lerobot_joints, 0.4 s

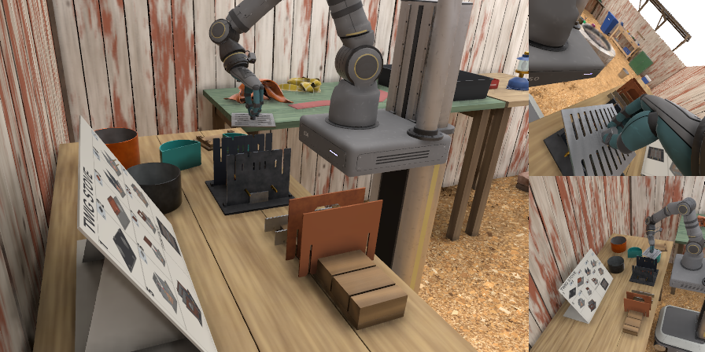R joints 10 15 -13 117 35 80 -144, 344 -20 192, -3 7 -100, -24 97 8, 7, tips 13 26 104, 17 47 106, 4 44 105. Torso joints 586. Base. Camera 717 997 497, -34 -85 -41, -93 36 3
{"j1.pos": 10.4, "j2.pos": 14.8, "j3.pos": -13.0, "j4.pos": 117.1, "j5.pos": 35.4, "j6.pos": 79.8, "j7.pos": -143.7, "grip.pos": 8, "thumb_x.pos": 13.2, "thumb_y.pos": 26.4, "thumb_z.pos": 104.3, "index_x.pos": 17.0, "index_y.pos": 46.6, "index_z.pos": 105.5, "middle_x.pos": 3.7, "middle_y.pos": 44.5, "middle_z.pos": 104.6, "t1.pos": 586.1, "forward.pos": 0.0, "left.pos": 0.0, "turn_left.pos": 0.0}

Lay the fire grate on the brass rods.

{"j1.pos": 0.0, "j2.pos": 21.6, "j3.pos": -8.5, "j4.pos": 109.8, "j5.pos": 37.2, "j6.pos": 79.5, "j7.pos": -141.6, "grip.pos": 0, "thumb_x.pos": 14.3, "thumb_y.pos": 37.6, "thumb_z.pos": 101.0, "index_x.pos": 16.6, "index_y.pos": 37.9, "index_z.pos": 102.3, "middle_x.pos": 3.9, "middle_y.pos": 42.2, "middle_z.pos": 103.5, "t1.pos": 586.2, "forward.pos": -0.1, "left.pos": 0.1, "turn_left.pos": 0.0}
